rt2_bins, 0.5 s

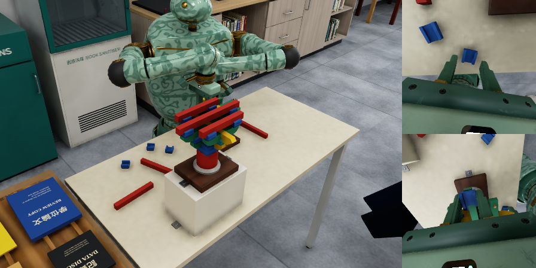R 523 -110 982, 0 0 -100, -94 -33 0, 28. L 332 28 845, 0 0 -100, 6 -100 0, 45. Base. Camera 1509 -569 1642, -74 34 -57, 40 92 3

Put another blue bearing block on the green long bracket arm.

0 128 128 128 128 128 126 164 128 128 128 128 128 128 151 128 128 128
